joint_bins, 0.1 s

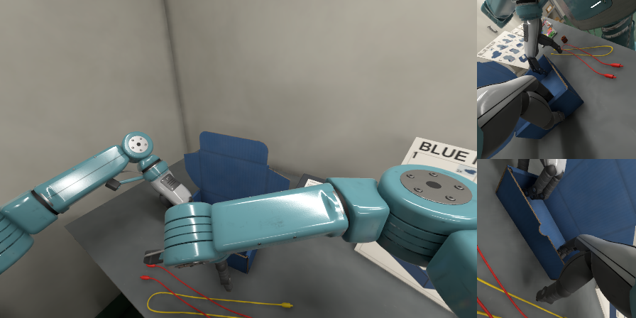R joints 106 -6 -97 99 63 -105 104, 455 52 834, -9 -22 -97, 99 -12 -6, 82, tips 15 -2 124, 22 96 125, 7 96 125. L joints 81 42 -58 78 105 -90 -74, 555 215 832, 3 -2 -100, 27 96 -1, 3, tips 12 -38 123, 17 -56 123, 3 -57 123. Torso joints 169. Base. Head 8 31. Camera 218 12 1244, 85 11 -52, 13 -99 0

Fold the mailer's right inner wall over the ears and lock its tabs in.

129 135 129 134 127 135 116 196 128 130 128 128 127 128 128 127 128 128 128 128 128 128 128 128 0 128 128 128 128 128 128 128 128 128 128 128 128 128 128 128
